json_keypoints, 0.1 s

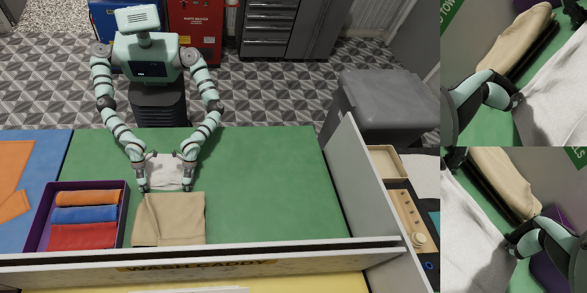R 725 32 812, 4 1 -100, 99 13 4, 4, tips 13 32 103, 17 48 105, 3 50 105. L 722 222 811, 5 0 -100, -100 7 -5, 0, tips 13 -35 102, 18 -48 105, 3 -48 104. Base. Camera 1296 312 1953, -58 5 -81, 2 100 5
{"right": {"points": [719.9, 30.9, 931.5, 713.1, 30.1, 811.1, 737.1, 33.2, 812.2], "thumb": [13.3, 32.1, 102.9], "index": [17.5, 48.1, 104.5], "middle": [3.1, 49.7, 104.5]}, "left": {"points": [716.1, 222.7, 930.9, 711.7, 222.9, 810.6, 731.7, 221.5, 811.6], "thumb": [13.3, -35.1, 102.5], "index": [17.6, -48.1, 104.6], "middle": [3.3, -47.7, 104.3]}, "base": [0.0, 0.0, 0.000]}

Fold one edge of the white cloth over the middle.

{"right": {"points": [720.8, 30.5, 933.4, 716.0, 29.8, 813.1, 735.8, 32.4, 814.0], "thumb": [13.3, 38.3, 100.9], "index": [17.0, 43.9, 103.4], "middle": [3.3, 47.4, 103.6]}, "left": {"points": [717.9, 222.7, 930.9, 712.0, 223.3, 810.6, 732.0, 221.9, 811.3], "thumb": [13.2, -39.3, 101.2], "index": [17.2, -43.3, 103.3], "middle": [3.4, -45.7, 103.5]}, "base": [0.0, -0.1, 0.000]}
